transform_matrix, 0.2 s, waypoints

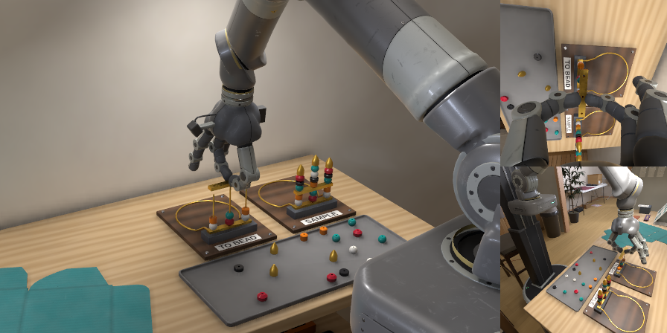R 718 -124 132, 10 -2 -99, 99 -14 10, 5, tips 0 -17 158, 30 95 176, 0 12 160, -30 95 176. Camera -307 724 782, 68 -60 -42, -65 -76 3
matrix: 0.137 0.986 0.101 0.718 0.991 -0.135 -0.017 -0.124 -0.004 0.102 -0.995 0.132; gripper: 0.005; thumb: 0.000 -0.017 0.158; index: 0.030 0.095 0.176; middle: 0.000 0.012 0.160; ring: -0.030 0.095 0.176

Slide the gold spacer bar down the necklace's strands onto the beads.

matrix: 0.136 0.985 0.102 0.718 0.991 -0.135 -0.018 -0.124 -0.003 0.104 -0.995 0.124; gripper: 0.000; thumb: 0.000 -0.012 0.156; middle: 0.000 0.007 0.158
